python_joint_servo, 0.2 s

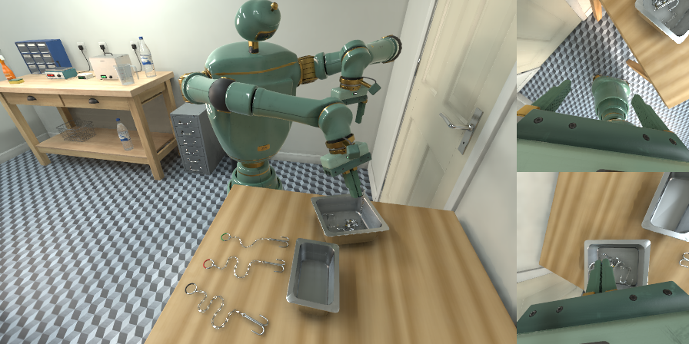R joints 112 -2 -109 52 116 -69 80, 687 35 161, 40 18 -90, -6 -97 -22, 1. L joints 124 47 -96 118 145 -112 107, 434 189 227, 0 0 -100, 0 -100 0, 110. Torso joints 253. Camera 1069 -379 585, -77 29 -56, 39 92 -5
right.servo_j([1.954, -0.028, -1.898, 0.905, 2.025, -1.209, 1.397])
right.gripper.move(0.001)
left.servo_j([2.157, 0.819, -1.678, 2.051, 2.526, -1.962, 1.866])
left.gripper.move(0.110)
torso.move(0.253)

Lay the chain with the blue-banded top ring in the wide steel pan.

right.servo_j([1.867, -0.073, -1.922, 0.830, 1.992, -1.200, 1.418])
right.gripper.move(0.000)
left.servo_j([2.158, 0.819, -1.678, 2.051, 2.528, -1.962, 1.866])
